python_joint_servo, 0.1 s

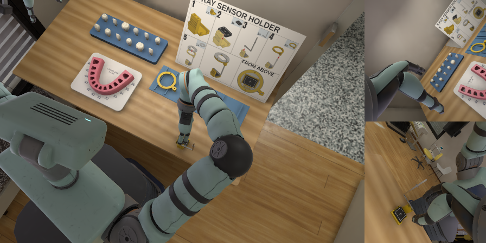R joints 134 44 -119 99 -69 112 -11, 408 -121 125, -9 4 -99, -87 -48 7, 46, tips 13 10 104, 18 68 105, 4 69 105. L joints -7 100 71 110 144 -124 72, 385 409 349, 0 0 -100, -100 0 0, 81, tips 13 10 103, 18 -89 104, 3 -90 105. Torso joints 152. Base. Camera 228 -260 961, 24 20 -95, 65 -76 0
right.servo_j([2.339, 0.764, -2.074, 1.727, -1.205, 1.960, -0.193])
right.gripper.move(0.046)
right.move_thumb(0.013, 0.010, 0.104)
right.move_index(0.018, 0.068, 0.105)
right.move_middle(0.004, 0.069, 0.105)
left.servo_j([-0.114, 1.748, 1.239, 1.920, 2.516, -2.158, 1.262])
left.gripper.move(0.081)
left.move_thumb(0.013, 0.010, 0.103)
left.move_index(0.018, -0.089, 0.104)
left.move_middle(0.003, -0.090, 0.105)
torso.move(0.152)
base.move(0.000, 0.000, 0.000)

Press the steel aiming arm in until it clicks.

right.servo_j([2.289, 0.772, -2.067, 1.748, -1.167, 1.833, 0.022])
right.move_thumb(0.013, 0.009, 0.105)
